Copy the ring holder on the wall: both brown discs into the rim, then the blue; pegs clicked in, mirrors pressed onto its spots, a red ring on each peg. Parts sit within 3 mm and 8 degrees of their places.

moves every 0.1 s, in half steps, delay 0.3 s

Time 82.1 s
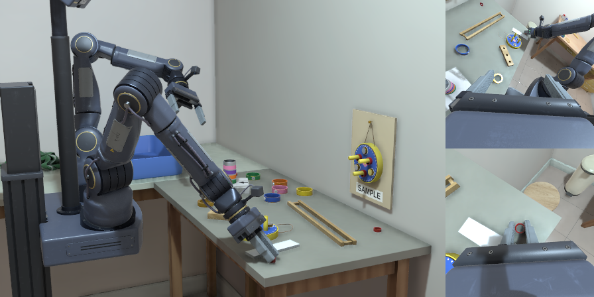C512 R529644580561573471457500410021e448539581 L473576712528560425430460441110e380520755

hold
R497498500500500500500
hold
R498498501
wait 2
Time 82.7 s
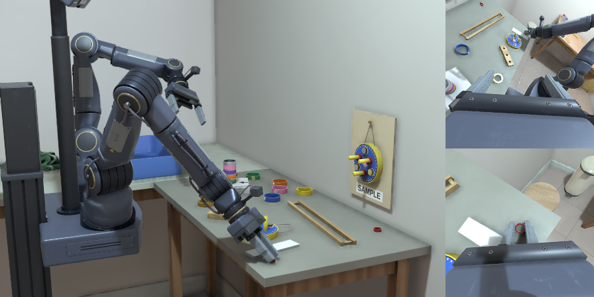C512 R529644580562573471457500410021e448540581 L473576712528560425430460441110e380520755

hold
R497478500
R497456502
R495438511
R492436523
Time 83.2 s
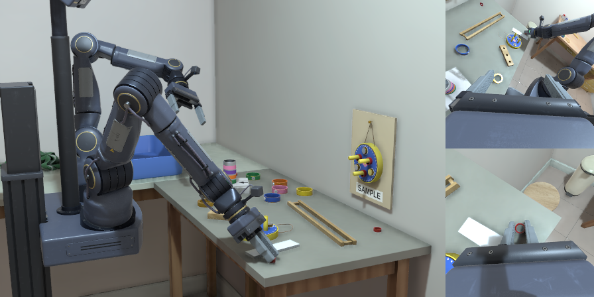C512 R529644580562573471457500410021e448540581 L473576712528560425430460441110e380520755

R486448549
R478466577500502500500
R472480593500504500500
R471486598
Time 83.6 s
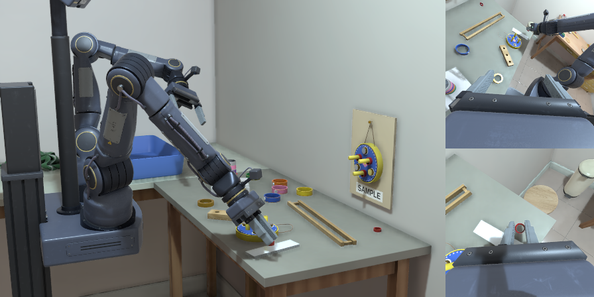C512 R528631585562573471457500410021e441530592 L473576712528560425430460441110e380520755

R470490604500502500500
R470490604500504500500e524508503
R472490596
R475492583
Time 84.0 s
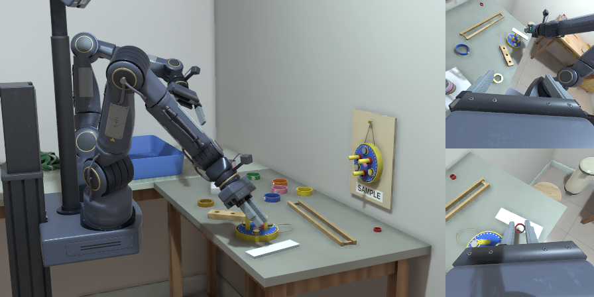C512 R523629602561573469455500411021e441527595 L473576712528560425430460441110e380520755

R482494564500502500500
R487496541
R492496520
hold
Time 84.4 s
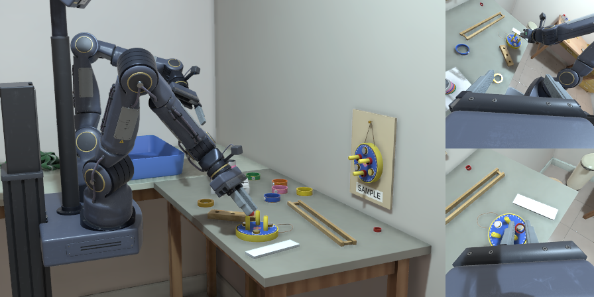C512 R518627621561573468454500411021e446529596 L473576712528560425430460441110e380521755

hold
hold
hold
hold
R500510500
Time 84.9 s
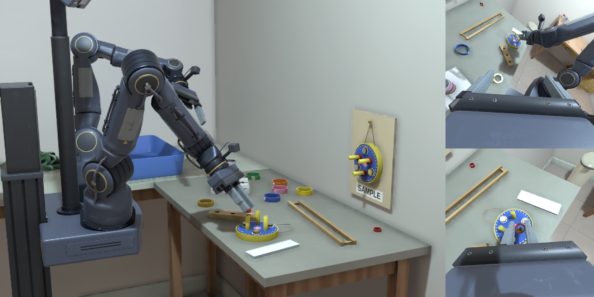C512 R517627625560573468453500412021e449530597 L473576712528560425430460441110e380521755

R500522500
R500532500
R500536500
R498538501
R497538500
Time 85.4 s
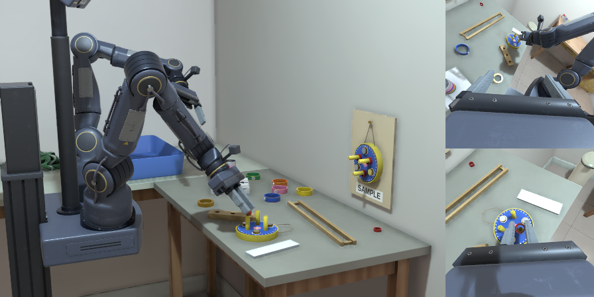C512 R517629625560573468453500412021e452531596 L473576712528560425430460441110e380521755

R497530500
R497520500e522522489
R497510500
R497502500
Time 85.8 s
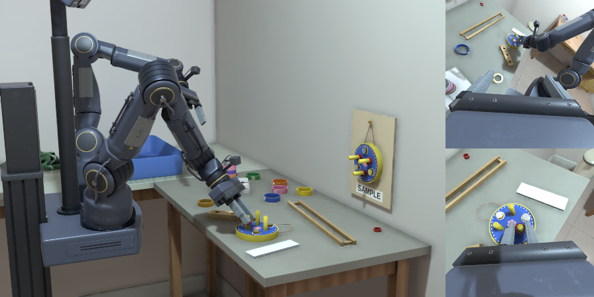C512 R517638625560573468453500412021e462538594 L473576712528560425430460441110e380521755

hold
hold
R498498501500500500510
hold
hold
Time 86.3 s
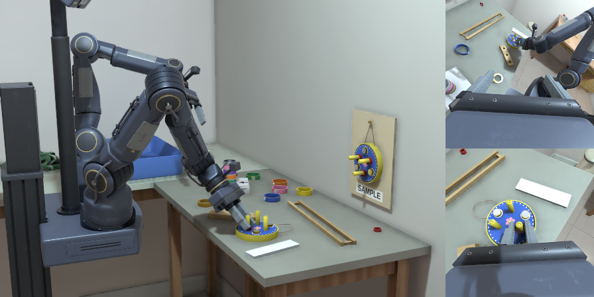C512 R517640625560573468453500412021e463540593 L473576712528560425430460441110e380521755

hold
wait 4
R497478500
R500456500
R506436501
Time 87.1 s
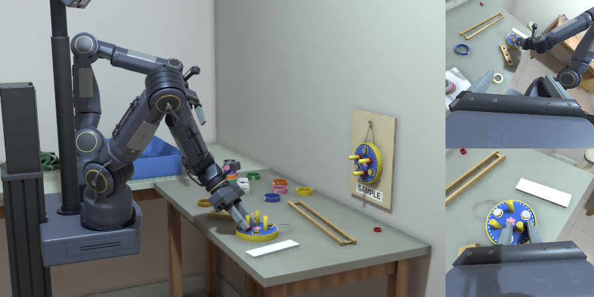C512 R517640625560573468453500412031e463540593 L473576712528560425430460441110e380521755

R516434501500498500507
R544452503500492500500
R571476504500488500500
R595500506500486500500
